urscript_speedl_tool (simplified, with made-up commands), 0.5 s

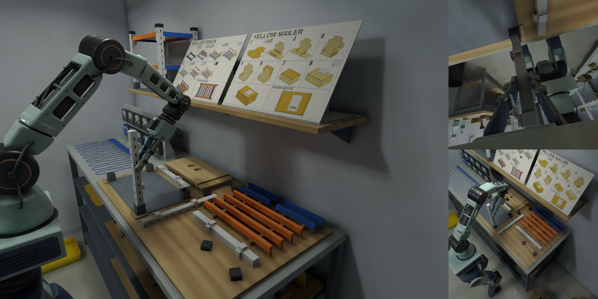R -314 349 916, -50 77 -40, 62 0 -78, 24. Base. Camera 568, 0 30 95, 100 -1 0

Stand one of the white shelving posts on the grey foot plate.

speedl(in_tool([0.000, 0.000, 0.000, 0.00, 0.00, 0.00]), a=5)
rq_move(182)
set_base([0.000, 0.000, 0.000])
